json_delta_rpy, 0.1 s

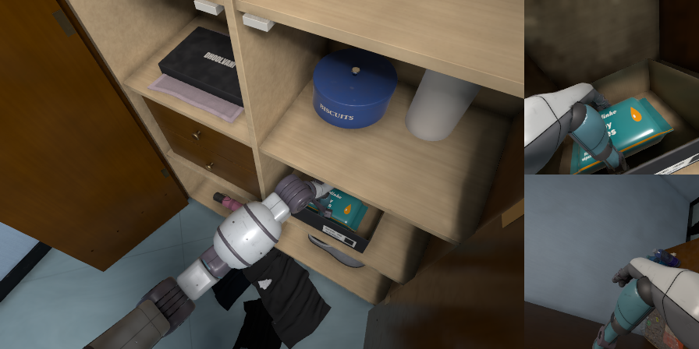R 519 -496 1242, 84 54 1, 54 -83 -18, 119, tips 21 -14 152, 30 130 154, 6 130 155. L 877 94 563, 4 -21 -98, -100 0 -4, 119, tips 21 14 152, 30 -130 154, 6 -130 154. Camera 405 -37 1550, 39 34 -86, 54 -84 -9

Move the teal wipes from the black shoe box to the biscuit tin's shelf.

{"left": {"position": {"x": 0.2, "y": 0.0, "z": -0.5}}}
